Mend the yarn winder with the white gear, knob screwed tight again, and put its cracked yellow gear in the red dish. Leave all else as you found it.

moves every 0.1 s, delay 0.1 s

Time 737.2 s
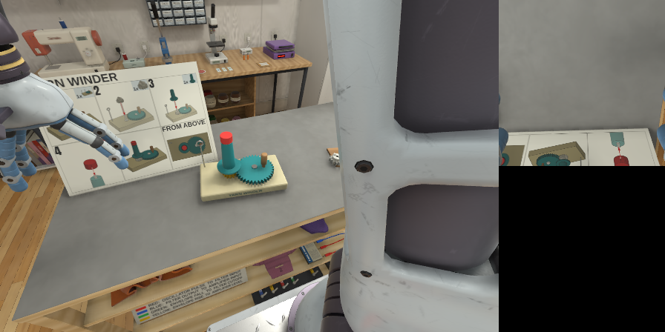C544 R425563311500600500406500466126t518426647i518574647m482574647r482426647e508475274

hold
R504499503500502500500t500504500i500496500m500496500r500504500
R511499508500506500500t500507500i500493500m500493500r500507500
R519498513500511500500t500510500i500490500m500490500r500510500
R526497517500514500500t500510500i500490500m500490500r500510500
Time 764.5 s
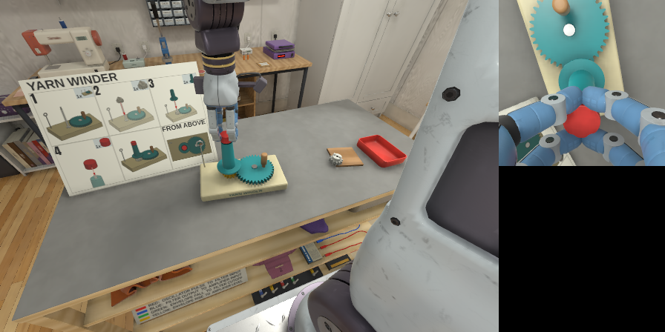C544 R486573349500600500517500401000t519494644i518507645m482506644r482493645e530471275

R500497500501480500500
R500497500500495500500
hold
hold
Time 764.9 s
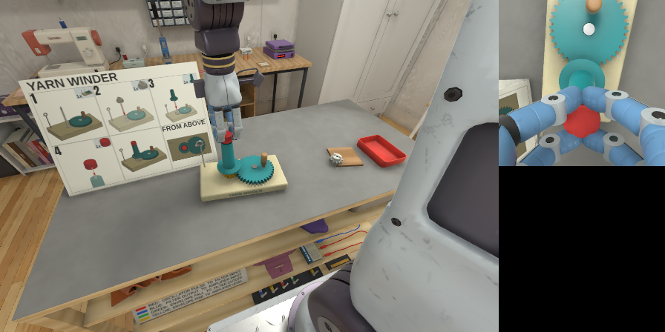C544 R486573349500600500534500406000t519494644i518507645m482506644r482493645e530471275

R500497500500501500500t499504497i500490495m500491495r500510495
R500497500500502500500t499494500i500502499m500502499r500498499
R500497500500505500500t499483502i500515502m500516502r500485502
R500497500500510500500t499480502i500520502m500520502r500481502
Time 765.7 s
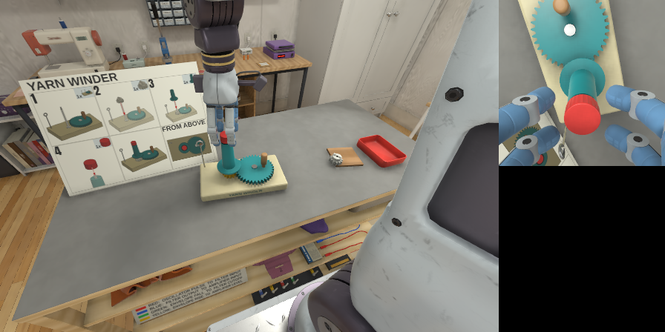C544 R486573349500600500469500405040t518472647i518528647m482528647r482472647e530471275

R500500500500549500500m500499500r500501500
R500500500500549500500
R500500500500549501500
R500500500500549501500
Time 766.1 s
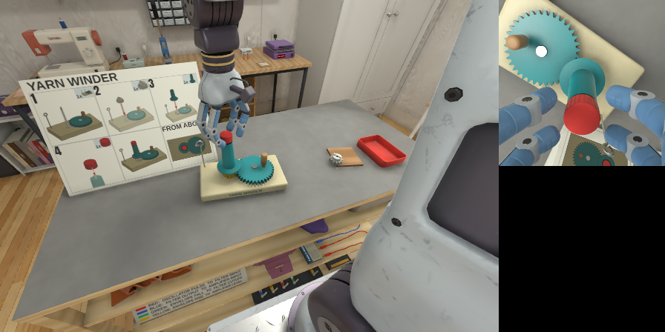C544 R486573349500600500418500442038t518473646i518527647m482527647r482473647e530471275

R501500500500549500500
R500500500500549500500
R500500500500549500500
R500500499500550500500
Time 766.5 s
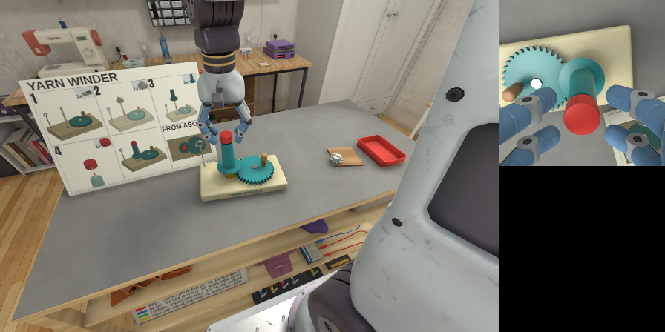C544 R486573349500600500402500521038t518473646i518527647m482527647r482473647e530471274

R500500500500550501500
R500500500500547501500
R504500503499536500500
R507500505499525500500
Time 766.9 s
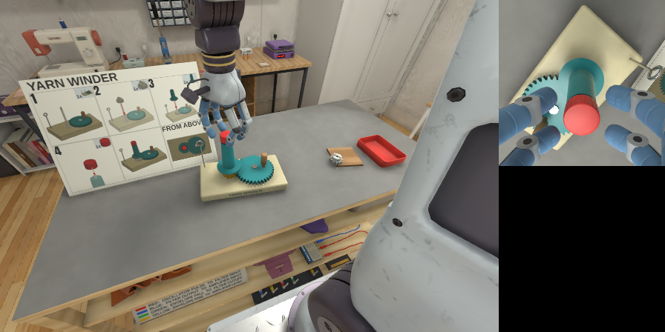C544 R486573349500600500429500571038t518473646i518527647m482527647r482473647e530471275

R508500506500518500500
R508500505500514500500t500501500i500498500m500498500r500502500
R506500503500509500500t500505500i500495500m500495500r500506500
R502500500500505500500i500495500m500495500
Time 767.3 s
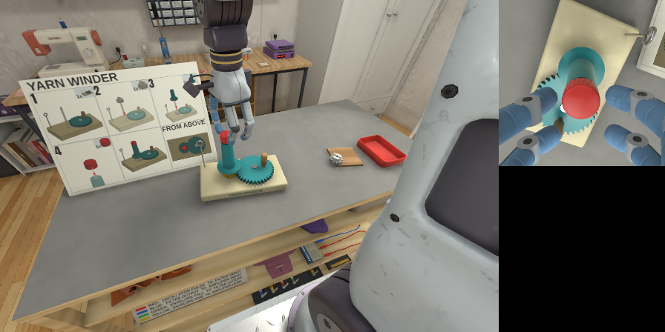C544 R490573351500600500447500585033t518476646i518525647m482524647r482476647e531471275

R500500499500503500500t500505500i500495500m500495500r500506500
R500500500500502500500t500505500i500495500m500495500r500505500
Rt500502500i500498500m500498500r500501500
R500500500501501500500t500505498i500492497m500493497r500508497
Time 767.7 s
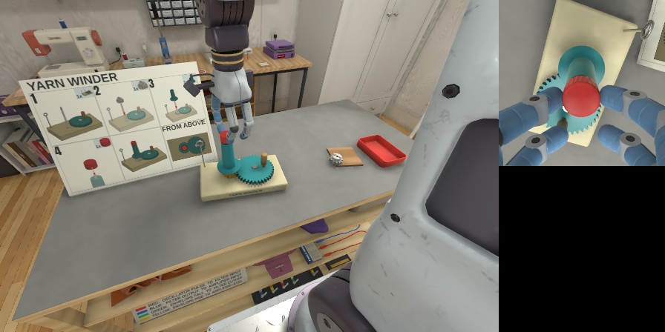C544 R490573351500600500449500586026t518479647i518521647m482520647r482481647e531471275

Rt500510496i500485494m500487495r500514494
R500500500500498500500t500514495i500480492m500482493r500519492
R499499501500491500500t500513495m500487495r500513495
R499499502500485500500t500514495i500480493m500491497r500508497
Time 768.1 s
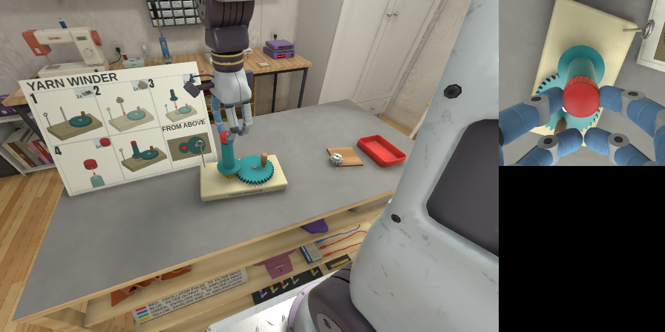C544 R490573351500600500445500584023t518481646i518519646m482507642r482495641e531471275

R498499502500482500500r500506498
R498499502500481500500
R498499502500480500500
R498499502500480500500
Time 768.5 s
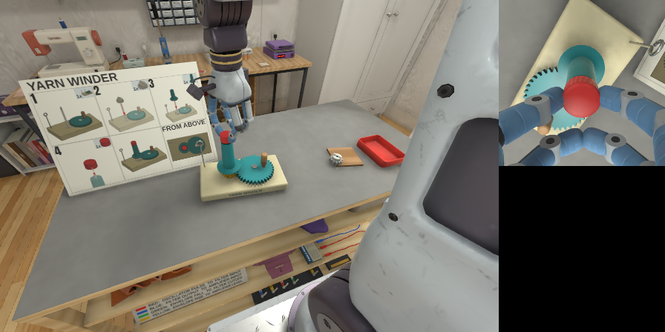C544 R489573352500600500424500565022t518481646i518519646m482507642r482495642e530471276

R497499502500481500500
R497499502500481500500
R497499501500480500500
R497499501500480500500
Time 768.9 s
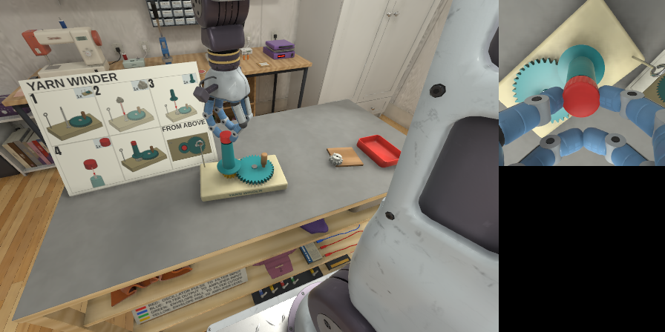C544 R487573353500600500407500536022t518481646i518519646m482507642r482495642e529471277

R497499501499480500500
R497499501499481500500t500513496i500481493m500495498r500505498
R497499501500481500500
R497499500500480500500
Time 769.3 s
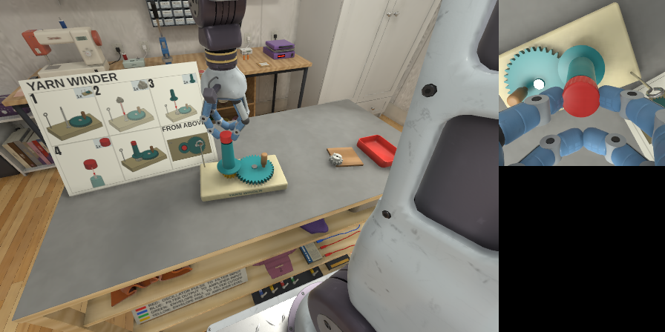C544 R486573353500600500400500508023t519481647i518519646m482507642r482494642e529472278

R497499500500480500500t500512496i500484494m500496499r500504499
R497499500500481500500t500510496i500486495m500499499r500501500
R497499500500481500500t500508497i500488496m500501500r500499500
R497499499500480500500t500507498i500490497m500503501r500497501
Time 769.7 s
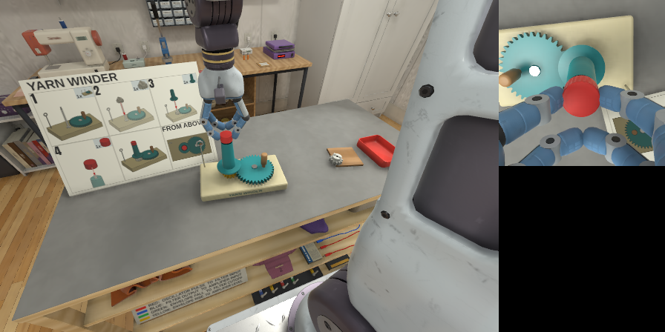C544 R485573353500600500402500482023t519480647i518519646m482508643r482494642e528472278

R497499499500480500500i500491497
R497500499500481500500t500508497i500489496m500501500r500499500
R497500499500481500500m500499500
R498500498500480500500m500499500
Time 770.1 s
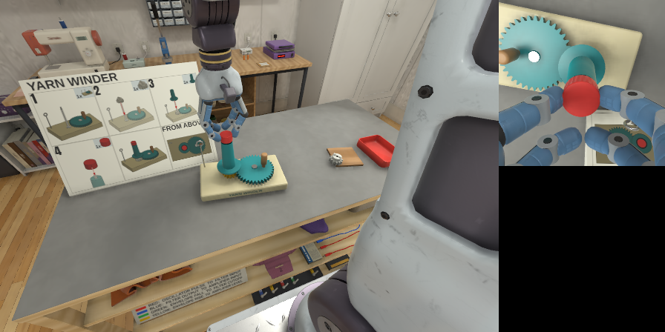C544 R484573353500600500411500454023t519480647i518520647m482509643r482492643e528472278

R498499498499480500500t500510496i500487495m500497499r500503499
R498499498499481500500t500511496i500484494m500495498r500505498
R498500498500481500500
R498500498500480500500i501483494m500496498
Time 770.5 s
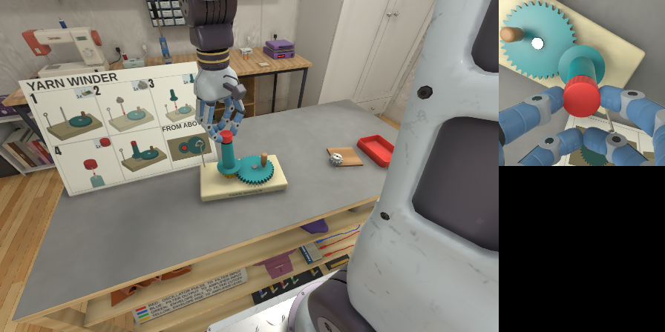C544 R483573352500600500431500427023t519481646i518520646m482507643r482494642e528472278

R498500498500480500500i501484494r500503499
R498500497500481500500i501485495m500498499
R498500497500481500500
R498500497500481500500
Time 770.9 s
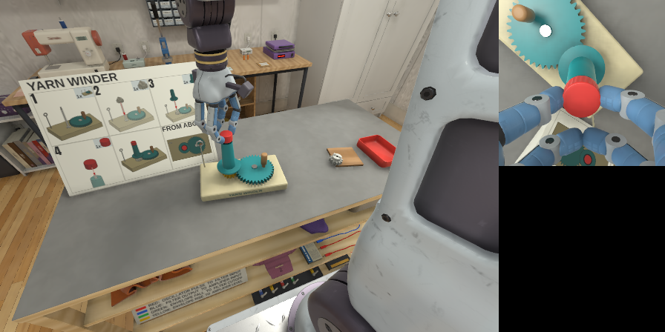C544 R482573351500600500452500412023t519481646i518520646m482507643r482494642e528472277

R499500497500480500500t500510496i501485495r500502499
R499500497500480500500i501486495m500498499
R499500497500481500500i501486495
R499500497500481500500i501485495
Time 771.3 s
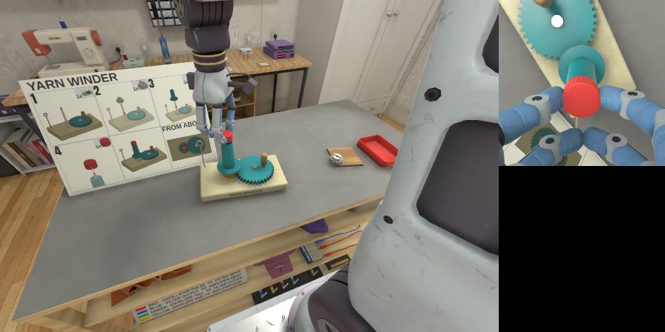C544 R481573349500600500484500401023t519481646i518520646m482508643r482494642e528472277

R500499497500481500500t500511496i501483494m500496498r500504498
R500499497500480500500t500512496i501482494m500495498r500505498
R500500497500480500500i501482494
R500500497500481500500i501482493
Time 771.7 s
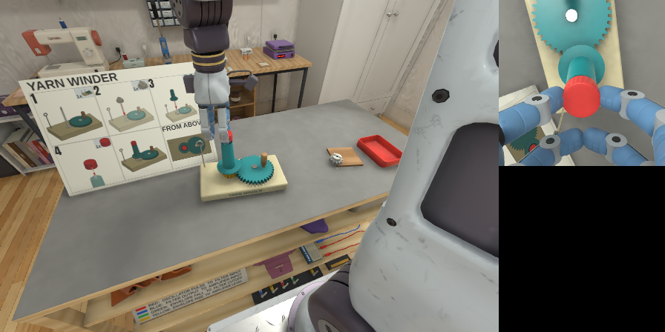C544 R481572348500600500510500401022t519481646i518519646m482507642r482495642e528471276

R501500497500481500500i501483494r500504499
R501500498500482500500t499511496i501484494m500497498r500503499
R501499499500489500500i501485495m500498499r500502499
R500498499500496500500t500510496i501486495m500499499r500501499
